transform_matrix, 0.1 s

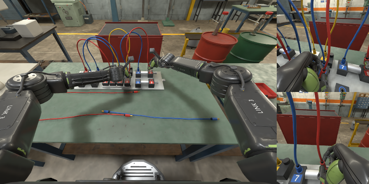R 744 -74 75, 21 54 -82, 96 -27 7, 3, tips 18 34 107, 19 58 108, 6 45 62, -10 44 55, -22 43 50. L 651 66 77, 38 -46 -80, -82 -57 -7, 3, tips 18 -33 107, 19 -58 108, 7 -45 62, -10 -43 55, -22 -42 51. Base. Head 0 49. Camera 103 0 528, 66 0 -75, 0 -100 0
right matrix: 0.181 0.961 0.210 0.744 0.799 -0.268 0.538 -0.074 0.573 0.070 -0.816 0.075; gripper: 0.003; thumb: 0.018 0.034 0.107; index: 0.019 0.058 0.108; middle: 0.006 0.045 0.062; ring: -0.010 0.044 0.055; little: -0.022 0.043 0.050
left matrix: 0.425 -0.820 0.382 0.651 -0.684 -0.568 -0.458 0.066 0.593 -0.066 -0.803 0.077; gripper: 0.003; thumb: 0.018 -0.033 0.107; index: 0.019 -0.058 0.108; middle: 0.007 -0.045 0.062; ring: -0.010 -0.043 0.055; little: -0.022 -0.042 0.051
base: 0.000 0.000 0.000
head: 0.001 0.850

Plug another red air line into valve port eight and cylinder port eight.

right matrix: 0.181 0.961 0.211 0.743 0.799 -0.268 0.538 -0.073 0.573 0.071 -0.816 0.076; gripper: 0.000; thumb: 0.019 0.043 0.102; index: 0.020 0.050 0.104; ring: -0.011 0.043 0.056
left matrix: 0.425 -0.820 0.382 0.651 -0.684 -0.568 -0.457 0.066 0.592 -0.067 -0.803 0.077; gripper: 0.000; thumb: 0.018 -0.042 0.103; index: 0.020 -0.049 0.103; ring: -0.010 -0.043 0.054
